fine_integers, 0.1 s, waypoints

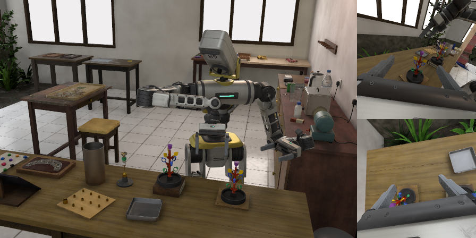R 420 -144 1054, 52 -11 -85, -26 -97 -3, 110. L 380 145 1017, 29 -95 -9, -96 -30 0, 110. Base. Camera 1675 -481 1649, -93 14 -33, 14 99 2
42015,-14403,105415,29520,-4043,8534,11000,37959,14542,101654,15032,-11066,13727,11000,0,0,0

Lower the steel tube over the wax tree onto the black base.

42443,-21975,106828,28821,-6217,8045,11000,37978,14575,101689,15162,-11113,13782,11000,-8,-4,0
